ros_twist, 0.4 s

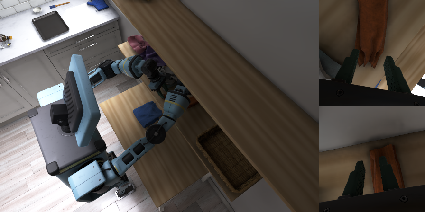R 722 -79 1201, 57 1 -82, 2 -100 0, 25. L 540 19 1198, 22 -41 -89, -89 -46 -1, 44. Base. Camera 158 -553 2236, 26 43 -87, 85 -53 -1

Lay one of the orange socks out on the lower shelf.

right_twist: {linear: {x: -0.106, y: -0.012, z: 0.073}, angular: {x: 0.01, y: 0.13, z: 0.12}}
right_gripper: {position: 0.027}
left_twist: {linear: {x: -0.033, y: 0.059, z: 0.066}, angular: {x: 0.06, y: 0.04, z: 0.44}}
left_gripper: {position: 0.044}
cmd_vel: {linear: {x: 0.000, y: 0.000}, angular: {z: 0.000}}
